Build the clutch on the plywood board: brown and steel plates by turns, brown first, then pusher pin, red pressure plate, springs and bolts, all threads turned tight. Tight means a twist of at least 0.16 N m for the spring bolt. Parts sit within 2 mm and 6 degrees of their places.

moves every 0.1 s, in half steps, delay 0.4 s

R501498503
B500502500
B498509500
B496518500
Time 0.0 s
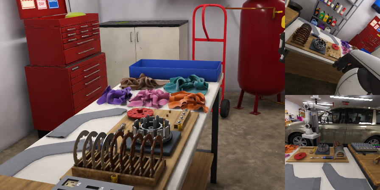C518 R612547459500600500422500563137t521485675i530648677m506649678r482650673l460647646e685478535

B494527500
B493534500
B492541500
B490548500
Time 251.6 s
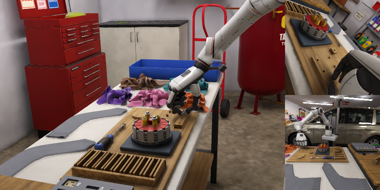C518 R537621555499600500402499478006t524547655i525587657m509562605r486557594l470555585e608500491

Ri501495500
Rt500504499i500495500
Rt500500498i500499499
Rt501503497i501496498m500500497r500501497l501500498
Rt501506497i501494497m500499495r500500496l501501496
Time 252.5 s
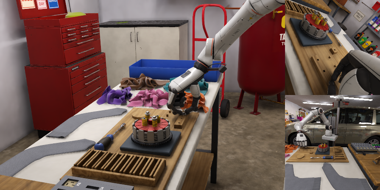C518 R537621555499600500402499479002t524549654i526583656m509562604r486557592l470555583e608500491

Rm500500496r499501496l500501497
R503500499m500500496r500501496l500501497
Rm500500496r500501496l500501497
Ri501493497m500501496r500501497l500501497
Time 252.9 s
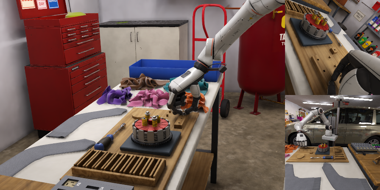C518 R537621555499600500402499479002t524550655i525583656m509562597r486557587l470557578e608500491

R503498499
R503494499m500502498r499502498l500501498
R501490498
R501486498
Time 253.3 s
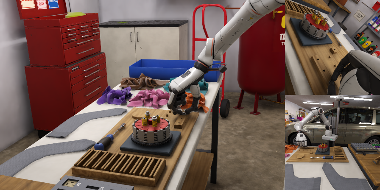C518 R537621555499600500402499479002t524550655i525583656m509562592r486558582l469558575e608500491

R501482498
R501476498
R499462497
R495452491501504498500
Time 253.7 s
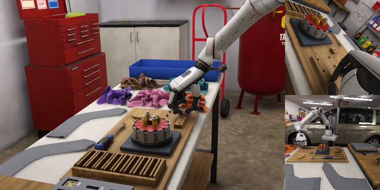C518 R537620555499600500402499478003t524550655i525583656m509564589r485560580l469560572e609499490

R482448473501516498500
R468454451500526500500
R454462429500538500500
R444470413500548500500
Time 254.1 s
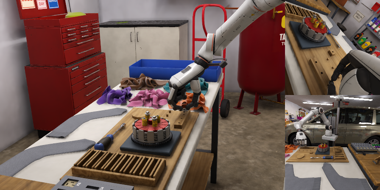C518 R537614555499600501402499479003t524550655i525583656m509564589r485560580l469560572e610496486

R447476417502546501500
R455480427502540501500
R458482435501534503500
R467486448502526501500
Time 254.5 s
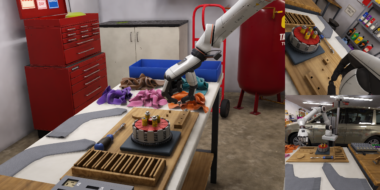C518 R530606545500600500400500498003t524550655i525583656m509564589r485560580l469560572e612489476

R475488459500522500500
R477490464500520500500
R479490465500518500500
R480490464500518500500
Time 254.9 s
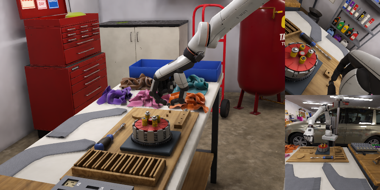C518 R518601528499600501405499532003t524550655i525583656m509564589r485560580l469560572e614483459

R480490464499518502500
R479490465502518501500
R479490465500520500500
R478490467500520500500
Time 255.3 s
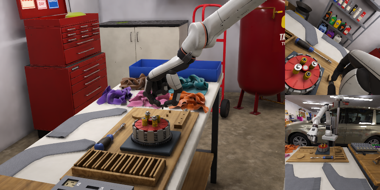C518 R513599520500600501411499546003t524550655i525583656m509564589r485560580l469560572e615482454

R478490467500518500500
R478490467500518500500
R475494459500522500500
R467498448500528500500
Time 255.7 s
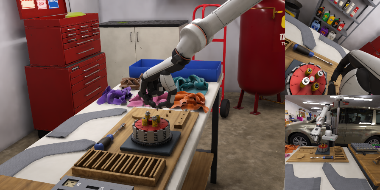C518 R507597512499600501419499558003t524550655i525583656m509564589r485560580l469560572e615481451

R468500451502528501500
R479504470502518501500
R492506485500508500500
hold
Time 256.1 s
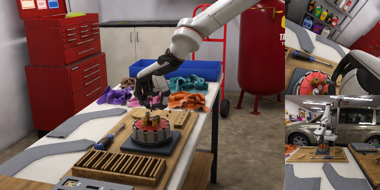C518 R501596504499600501429499570003t524550655i525583656m509564589r485560580l469560572e612482448

hold
hold
hold
hold
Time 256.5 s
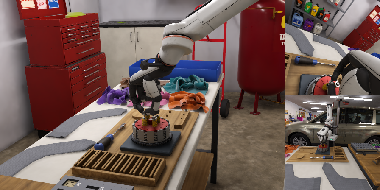C518 R497597498499600502438498578003t524550655i525583656m509564589r485560580l469560572e609483447

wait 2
R504502500
R504506500501502503500
R503512499
R503514499
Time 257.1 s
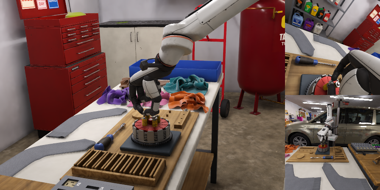C518 R497597498499600502438498578003t524550655i525583656m509564589r485560580l469560572e609483447

R504510500502506501500
R504504502502516501500
R503502499500534500500
R503502499500550500500t500506498r500502500
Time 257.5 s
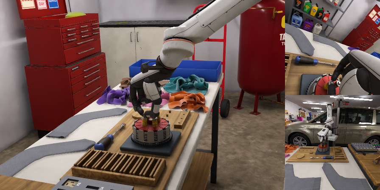C518 R497599498498600502438497579003t524550655i525583656m509564589r485560580l469560572e608483447

R502500496500548500500
R502500496501538498500
R503502499501520498500
hold
